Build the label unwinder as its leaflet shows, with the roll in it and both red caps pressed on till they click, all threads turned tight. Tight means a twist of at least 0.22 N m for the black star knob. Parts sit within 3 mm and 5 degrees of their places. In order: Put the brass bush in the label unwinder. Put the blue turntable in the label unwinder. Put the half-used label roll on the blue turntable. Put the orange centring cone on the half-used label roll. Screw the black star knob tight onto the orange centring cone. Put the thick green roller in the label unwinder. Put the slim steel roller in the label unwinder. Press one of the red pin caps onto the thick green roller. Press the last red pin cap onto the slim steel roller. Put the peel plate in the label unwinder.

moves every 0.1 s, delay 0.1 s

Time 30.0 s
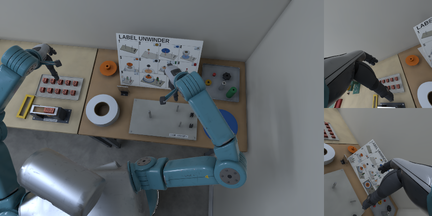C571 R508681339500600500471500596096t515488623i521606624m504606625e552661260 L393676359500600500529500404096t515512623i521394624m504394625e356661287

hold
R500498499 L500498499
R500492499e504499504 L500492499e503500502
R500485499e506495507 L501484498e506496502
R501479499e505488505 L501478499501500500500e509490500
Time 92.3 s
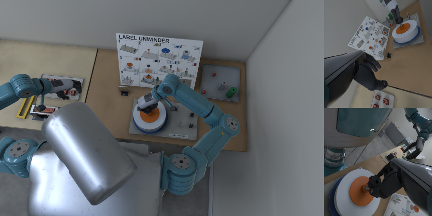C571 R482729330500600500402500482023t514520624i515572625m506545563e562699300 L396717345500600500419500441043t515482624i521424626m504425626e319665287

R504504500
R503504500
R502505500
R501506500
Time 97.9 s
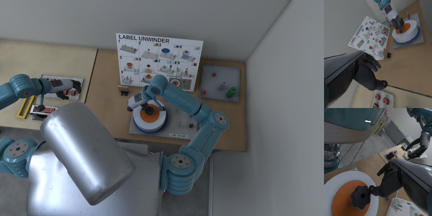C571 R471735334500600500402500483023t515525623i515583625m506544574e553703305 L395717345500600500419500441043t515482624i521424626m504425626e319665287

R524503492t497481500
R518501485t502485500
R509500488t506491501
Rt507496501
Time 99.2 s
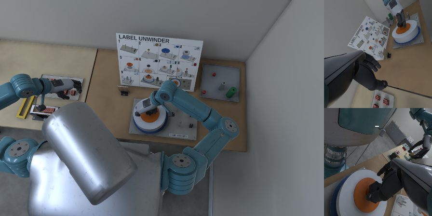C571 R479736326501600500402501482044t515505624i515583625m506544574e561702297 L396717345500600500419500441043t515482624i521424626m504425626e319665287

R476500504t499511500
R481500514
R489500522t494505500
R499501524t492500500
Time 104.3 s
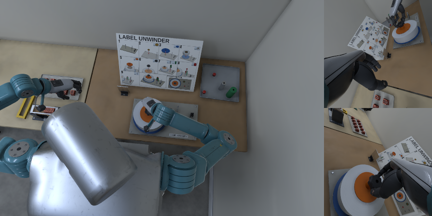C571 R484736331499600499458500591022t509521624i515572625m506544563e559714286 L396717345500600500419500441043t515482624i521424626m504425626e319665287

R500500500500534500500
R500499500500527499500
R500499500500514499500t514526493
hold
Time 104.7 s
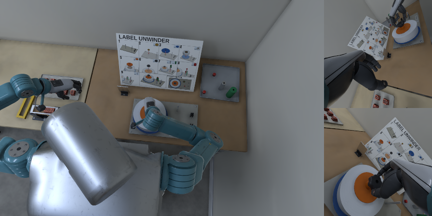C571 R484736331499600500492500600022t507521624i516572625m506545563e549721287 L396717345500600500419500441043t515482624i521424626m504425626e319665287

R500500500500498500500t517526493
R500500500
hold
Rt517527492
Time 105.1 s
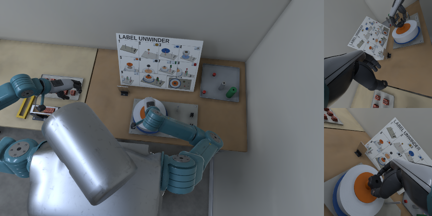C571 R484736331499600500489500599022t509521624i516572625m506545563e550720287 L396717345500600500419500441043t515482624i521424626m504425626e319665287

hold
R500500500500501500500t510515497i500487497
R500500500500500500500t501501500i500499500
R500499500500499500500t500499500i500501500
R500499500500499500500t500499500i500501500
R500498500499498500500t500498500i500502500
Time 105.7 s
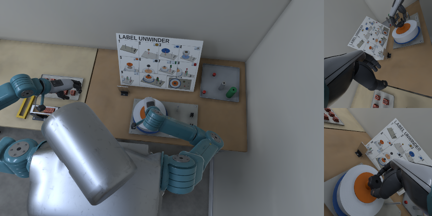C571 R484736331499600500487500599025t508520624i517573626m506545563e551720287 L396717345500600500419500441043t515482624i521424626m504425626e319665287

R500495500497496499500t500498500i500502500
R500491501495494499500t503491500i500508500m500499504
R500488501495495499500t504491500i499510500m500500506
R502487504497496499500t505493500i499507500m500500506
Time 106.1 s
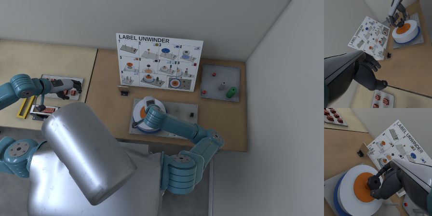C571 R484733331500600495481505598032t510514624i516579626m506544565e550718291 L396717345500600500419500441043t515482624i521424626m504425626e319665287

R506487510499499500500t504498500i499502500m500500506
R514488519m500499505
R525488530500502500500m500499504
R534490536501503500500
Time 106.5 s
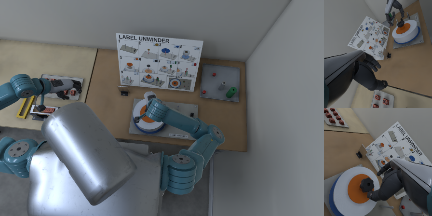C571 R487728335500600493479507598039t514510624i515583626m506544572e551715293 L396717345500600500419500441043t515482624i521424626m504425626e319665287

R539492537501503500500
R542494534501503500500m500500501
R545495531501503500500
R547496527501503500500
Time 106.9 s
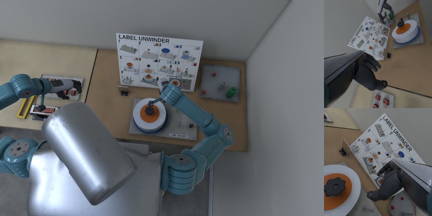C571 R502725350500600494483506598038t515510624i515583626m506543574e560709292 L396717345500600500419500441043t515482624i521424626m504425626e319665287

R548498524502503500500
R549499522502503500500
R551500519501503500500
R552501516501503500500
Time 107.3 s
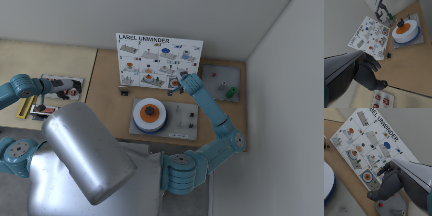C571 R526724362500600496488504599038t515510624i515583626m506543574e570701285 L396717345500600500419500441043t515482624i521424626m504425626e319665287

R553503512501503499500
R553503510501503499500
R553504507501503500500
R554505504502503500500
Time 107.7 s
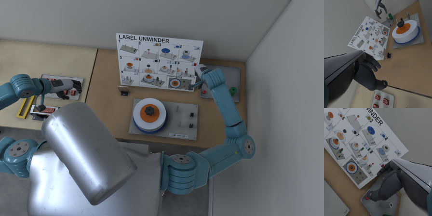C571 R548725367500600496492504600038t515510624i515583626m506543574e576696279 L396717345500600500419500441043t515482624i521424626m504425626e319665287

R554507502502503500500
R553509500501503499500
R553511497501503499500
R552513494501503500500
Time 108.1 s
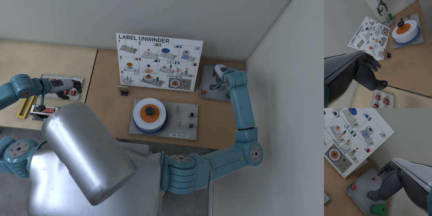C571 R568727367499600498495502600038t515510624i515583626m506543574e579694274 L396717345500600500419500441043t515482624i521424626m504425626e319665287

R551516492501503500500
R544520491501503499500
R532523493
R520521495500502499500
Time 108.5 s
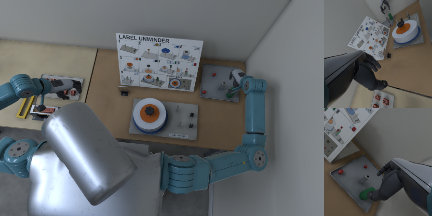C571 R589734364499600500500500600038t515510624i515583626m506543574e580692270 L396717345500600500419500441043t515482624i521424626m504425626e319665287

R509514498
R502508499
R500504500500500500500
hold
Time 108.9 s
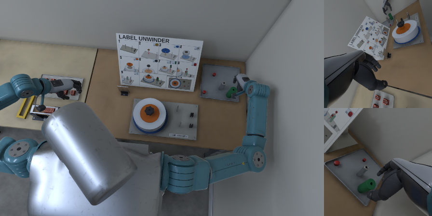C571 R595741363500600500501500600038t515510624i515583626m506543574e580694270 L396717345500600500419500441043t515482624i521424626m504425626e319665287

hold
hold
R499505501501499500500t500504501i500496500
R499510501t500507500i500494499m500500499
R499517500t500502500i500499500m500501500
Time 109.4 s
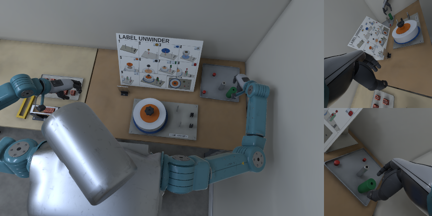C571 R595742363500600500500500600035t515512624i515581626m506543574e579695270 L396717345500600500419500441043t515482624i521424626m504425626e319665287

R500520500t500505500i500495500
R500516500t500499500i500501500m500500501
R500509500
hold
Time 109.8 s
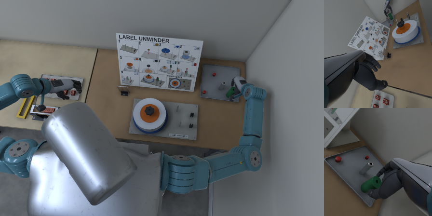C571 R595749363500600500500500600030t515515624i515578625m506544574e578697270 L396717345500600500419500441043t515482624i521424626m504425626e319665287

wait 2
Rt500503500i500498500
Rt500505500i500495500
hold
Rt500504500i500496500
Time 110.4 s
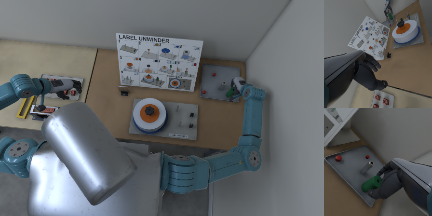C571 R594750363500600500500500600030t515516624i515578625m506543575e578698270 L396717345500600500419500441043t515482624i521424626m504425626e319665287

Rt500504500i500496500
Rt500504500i500496500
Rt500504500i500496500
Rt500504500i500496500
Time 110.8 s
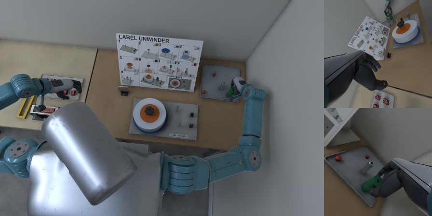C571 R594750363500600500500500600021t515521624i515572625m506543575e578698270 L396717345500600500419500441043t515482624i521424626m504425626e319665287

Rt500504500i500496500
Rt500499500i500499500
Rt500506499i500494499m500500499
Rt501514497i501487497m500500497
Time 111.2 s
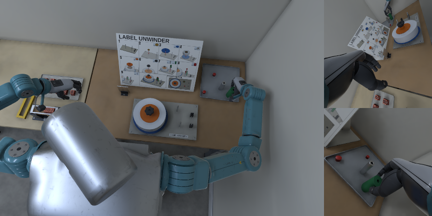C571 R594749363500600500500500600019t515523625i515570625m506543575e578697270 L396717345500600500419500441043t515482624i521424626m504425626e319665287

R499499500500499500500t502520495i503482495
R497491499500498500500m500500497
R492483497500496500500t502520494i503481494m500500497
R478480491500490500500t502519495m500500497
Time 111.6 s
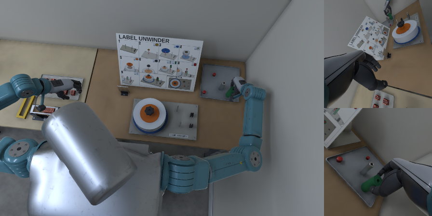C571 R593747363500600500498500600016t515525624i517569625m506543571e578697270 L396717345500600500419500441043t515482624i521424626m504425626e319665287

R465481486500484500500m500500497
R458483484500481500500m500500497e509485484
R456484484500481500500
R455484484500481500500m500500497
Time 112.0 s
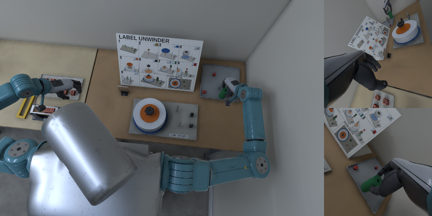C571 R579739358501600501476499597016t515525624i517568625m506544567e581692264 L396717345500600500419500441043t515482624i521424626m504425626e319665287

R454485484499481501500
R454485484499480501500m500500497
R455485484499480501500
R455484485500481501500
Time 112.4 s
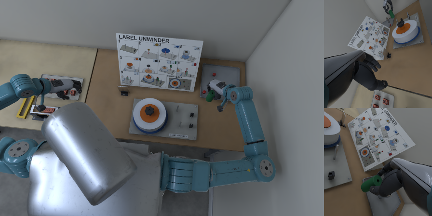C571 R557732350501600500447500585016t515525624i517568625m506544564e584687261 L396717345500600500419500441043t515482624i521424626m504425626e319665287

R455484486500481501500t503519495i501481495m500501499
R455484486500481500500
R455484486500481500500
R454484487499481501500
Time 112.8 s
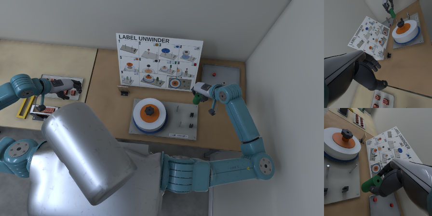C571 R540726345501600501428500569016t515525624i515568625m506544563e583688263 L396717345500600500419500441043t515482624i521424626m504425626e319665287

R455486488499481501500
R461491490500483500500
R469497492500487500500
R482501495500492501500
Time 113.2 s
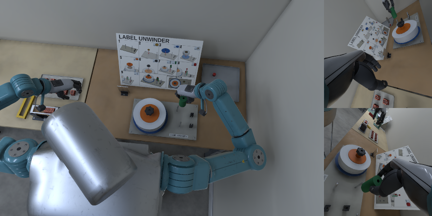C571 R521722340501600500412501547016t516525624i515568625m506544563e579694273 L396717345500600500419500441043t515482624i521424626m504425626e319665287

R494504498
R499504500
R500502500
R500501500
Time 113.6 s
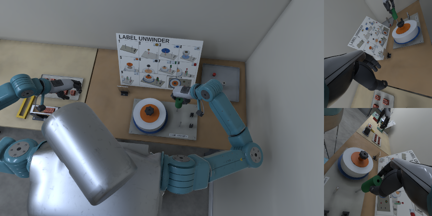C571 R520723339500600501410500544016t516525624i515568625m506544563e578695273 L396717345500600500419500441043t515482624i521424626m504425626e319665287

hold
hold
hold
R501502501
R501505501500500501500t501519494i503481494m500501500
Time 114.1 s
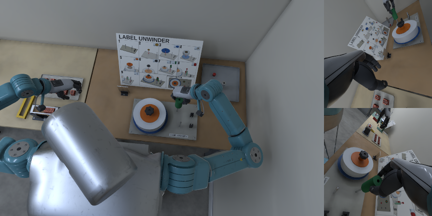C571 R520723339500600501410500544016t516525624i515568625m506544563e578695273 L396717345500600500419500441043t515482624i521424626m504425626e319665287

R501507500
R500508500
R500512500
R500517500
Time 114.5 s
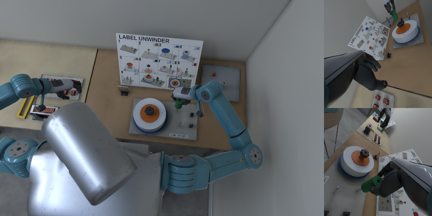C571 R520727339499600500410499544017t515525624i515568625m506545563e578696271 L396717345500600500419500441043t515482624i521424626m504425626e319665287

R500524500
R500531500
R500534499
R500533500
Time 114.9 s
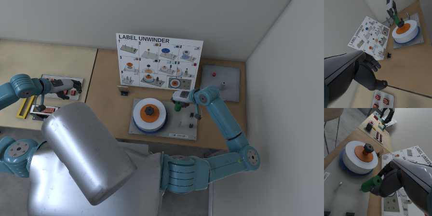C571 R520740339499600500410499544017t515525624i515568625m506545563e576700269 L396717345500600500419500441043t515482624i521424626m504425626e319665287

R500524500
R500516500
R500509500
R500505500
